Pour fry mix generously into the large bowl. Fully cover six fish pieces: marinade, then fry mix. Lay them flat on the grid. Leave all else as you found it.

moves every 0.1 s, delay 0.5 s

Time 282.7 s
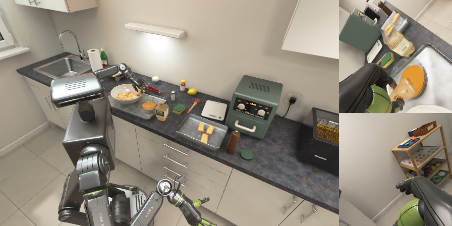C539 R544699330590542513515500401096t515488623i521606624m504606626r487607621l473601604e449695292 L442693552511598518413500549009t515469624i516436625m507455563r490457556l478458551e353658527

L469524518501508501500
L481535512501505501500t501489497
L491540507t501490498i501510497
L499537505t501489497i502512496
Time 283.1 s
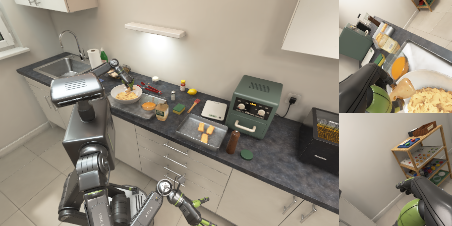C539 R544699330590542513515500401096t515488623i521606624m504606626r487607621l473601604e449695292 L421693563514598515424501565008t515469624i515437625m507455563r490457556l478458551e349660523

L504532505
L510524508i502511497
L515516512i501511497
L517509514
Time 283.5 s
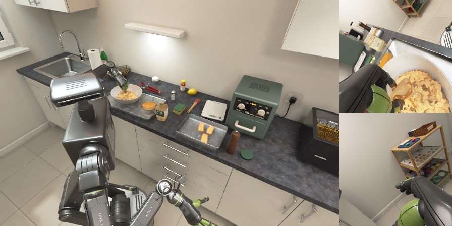C539 R543699330590542513515500401096t515488623i521606624m504606626r487607621l473601604e449694292 L409705570516598514431501572008t515469624i516437625m507455563r490457556l478458551e349663523

L516503514t501492498i501509497r500500499
L511500509t500496499i500505498
Li500504499m500500502r500500501l501501501
Li500505499m500500503r500501503l501501502
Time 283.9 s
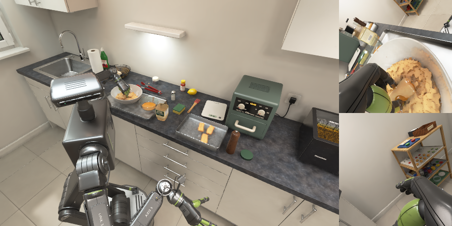C539 R543699330590542513515500401096t515488623i521606624m504606626r487607621l473601604e449695292 L412719574516598514431501572008t515469624i516438625m507455563r490457556l478458551e351666524

Lt500494499i501507499
hold
Lm499500501
hold
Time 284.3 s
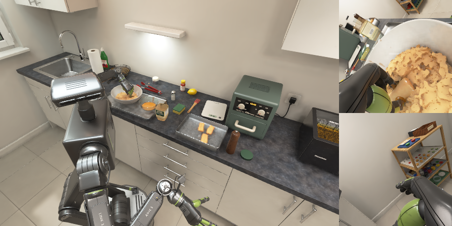C539 R544699330590542513515500401096t515488623i521606624m504606626r487607621l473601604e449694292 L417721579515598514431501572009t515470624i515436625m507455563r490457556l478458551e358665530

Lt501494499i501506498m500500501l500500501
Lt500499499i500501499m500501503r500500502
Lt500507500i500493500m500501504r500500504l500500502
Lt500510500i500490500m500500503r500500504l501502504
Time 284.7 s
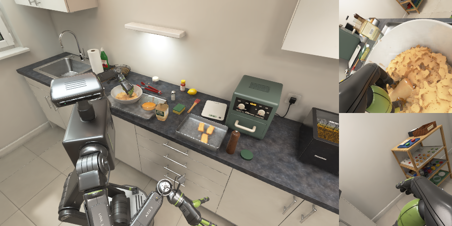C539 R544699330590542513515500401096t515488623i521606624m504606626r487607621l473601604e449694292 L417721579515598514431500572010t515471624i515436626m507456565r490458559l478459553e358665530

Lt500510500i500490500m500500502r500500503
Lt500506500i500494500m500500502r500500502l501501503
Lm500500505r500500502
Ll500500502
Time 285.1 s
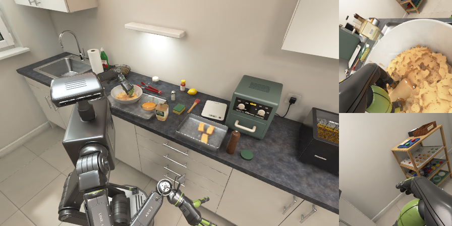C539 R544699330590542513515500401096t515488623i521606624m504606626r487607621l473601604e449695292 L417721579515598514431500572012t515472625i515434626m507456568r490458560l478459554e358665530

Lr500501501
Lr500501501
L501499500
L503498502
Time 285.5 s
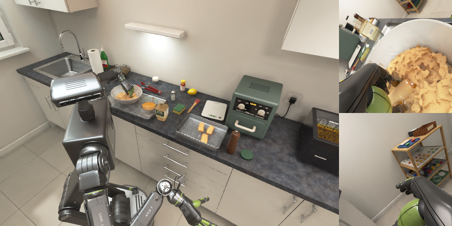C539 R544699330590542513515500401096t515488623i521606624m504606626r487607621l473601604e449695292 L417721579515598514431500572027t515482624i515424626m506457571r490459564l479461558e358665530

L504498503
L505500504
L506503504
L506504504
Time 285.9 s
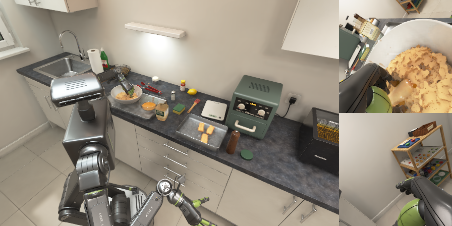C539 R544699330590542513515500401096t515488623i521606624m504606626r487607621l473601604e449695292 L417721579515598514431500572028t515483624i515424626m506456575r490459566l478461560e358665530

L503504503
L502504501
hold
hold
